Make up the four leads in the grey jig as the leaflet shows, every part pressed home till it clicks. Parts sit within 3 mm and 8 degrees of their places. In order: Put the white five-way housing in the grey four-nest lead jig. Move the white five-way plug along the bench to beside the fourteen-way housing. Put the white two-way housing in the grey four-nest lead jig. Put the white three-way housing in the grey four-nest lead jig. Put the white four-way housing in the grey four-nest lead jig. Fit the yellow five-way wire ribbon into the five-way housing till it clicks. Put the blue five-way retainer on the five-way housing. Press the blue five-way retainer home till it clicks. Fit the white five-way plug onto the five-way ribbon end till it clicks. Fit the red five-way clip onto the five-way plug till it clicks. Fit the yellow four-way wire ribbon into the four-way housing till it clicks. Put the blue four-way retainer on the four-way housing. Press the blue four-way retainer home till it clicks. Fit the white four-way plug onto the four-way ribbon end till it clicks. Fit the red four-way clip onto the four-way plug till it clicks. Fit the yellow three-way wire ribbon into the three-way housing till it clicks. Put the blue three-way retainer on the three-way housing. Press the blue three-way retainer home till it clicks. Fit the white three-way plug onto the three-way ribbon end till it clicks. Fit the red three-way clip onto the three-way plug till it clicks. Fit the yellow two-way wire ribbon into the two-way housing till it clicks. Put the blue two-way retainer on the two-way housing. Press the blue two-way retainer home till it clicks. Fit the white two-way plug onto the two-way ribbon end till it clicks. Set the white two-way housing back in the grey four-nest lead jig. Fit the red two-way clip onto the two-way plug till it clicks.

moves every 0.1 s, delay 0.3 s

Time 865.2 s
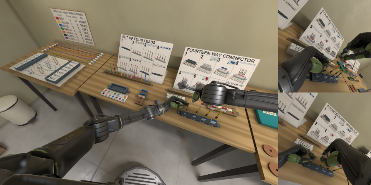C549 R570613341505599513544487589000t515537625i516555626m507545562r490543556l478542551e620548273 L566634346596506474474506404000t517457624i524448626m506453624r490457556l478459552e455607297 E506549

R499498499 Lt499494498i499505498m499500500l500500501
Lt499493497m500501499r500500499l500499499
L499498499498500500500
L499499500492500503500t499498499i499502499m500497500r500500501l500500501
L499500500486500506500t499508501i500493501m500490502l501502503
